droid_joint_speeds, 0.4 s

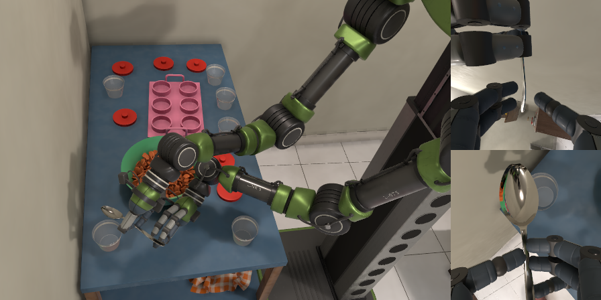R joints -23 31 78 20 -53 144, 721 82 949, 36 11 -93, -57 -76 -31, 0, tips 0 -9 128, 12 8 130, -12 9 130. L joints -34 20 69 -60 -82 90, 655 118 941, 63 76 17, 15 10 -98, 20, tips 0 19 144, 12 -18 147, -12 -18 147. Torso joints 618. Base. Camera 674 610 1839, -20 -64 -75, -98 18 11

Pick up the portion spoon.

[0.00, 0.00, 0.00, 0.00, 0.00, 0.00, 1.00, 0.000, 0.000, 0.000, 0.000, 0.000, 0.000, 0.000, 0.000, 0.000, 0.01, 0.00, -0.01, -0.03, 0.02, 0.02, 0.85, 0.000, -0.009, 0.001, 0.000, 0.012, 0.001, 0.000, 0.012, 0.001, 0.000, 0.000, 0.000, 0.000]
